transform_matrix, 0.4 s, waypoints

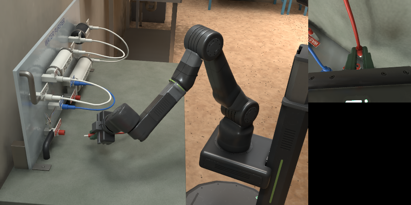R 498 430 51, 70 -19 -69, -43 65 -62, 12. Base. Camera -177 1373 890, 36 -78 -52, -90 -44 5
matrix: -0.571 -0.429 0.700 0.498 -0.730 0.655 -0.195 0.430 -0.374 -0.622 -0.688 0.051; gripper: 0.012
base: 0.000 0.000 0.000

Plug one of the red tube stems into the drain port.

matrix: -0.639 -0.288 0.713 0.538 -0.660 0.682 -0.317 0.452 -0.395 -0.673 -0.626 0.054; gripper: 0.000
